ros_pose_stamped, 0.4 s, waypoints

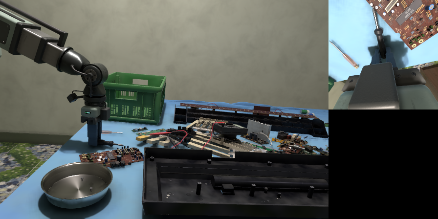R 590 -92 20, 0 0 -100, -22 -98 0, 18. Camera 746 -846 342, 9 96 -26, 99 -7 8
pose: {position: {x: 0.5897, y: -0.0920, z: 0.0200}, orientation: {x: -0.994, y: 0.109, z: 0.000, w: 0.000}}
gripper: {position: 0.0184}

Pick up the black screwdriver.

pose: {position: {x: 0.6138, y: -0.1152, z: 0.0807}, orientation: {x: -0.996, y: 0.089, z: 0.016, w: 0.002}}
gripper: {position: 0.0175}
